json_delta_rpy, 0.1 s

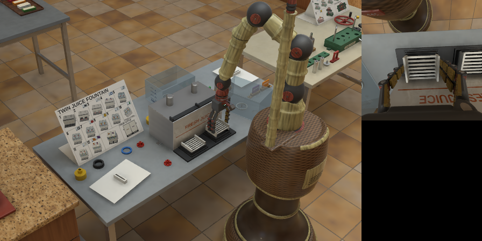R 349 132 73, 1 0 -100, 0 100 0, 99. Base. Camera -990 1608 1616, 59 -53 -61, -66 -75 1

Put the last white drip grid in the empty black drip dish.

{"arm": {"position": {"x": -0.3, "y": -0.3, "z": -2.5}, "grip": 0.68}}
